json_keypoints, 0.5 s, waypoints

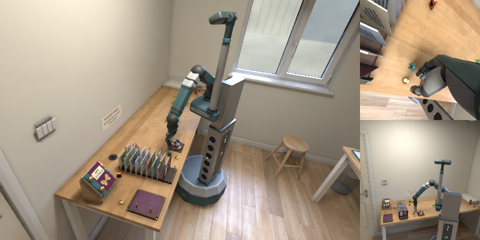R -8 514 77, -59 -12 -79, 80 -4 -60, 30, tips 15 24 125, 21 69 125, 4 70 125. Base. Camera -641 1326 967, 51 -67 -53, -76 -65 9
{"arm": {"points": [63.6, 529.1, 171.9, -28.1, 515.3, 91.6, 12.4, 513.5, 61.6], "thumb": [15.0, 24.1, 124.6], "index": [21.1, 69.4, 125.3], "middle": [3.7, 69.7, 125.5]}, "base": [0.0, 0.0, 0.000]}

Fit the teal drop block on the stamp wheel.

{"arm": {"points": [63.3, 528.7, 178.2, -12.8, 547.0, 83.8, 22.0, 516.3, 63.4], "thumb": [15.5, 23.7, 124.3], "middle": [3.7, 69.8, 125.4]}}
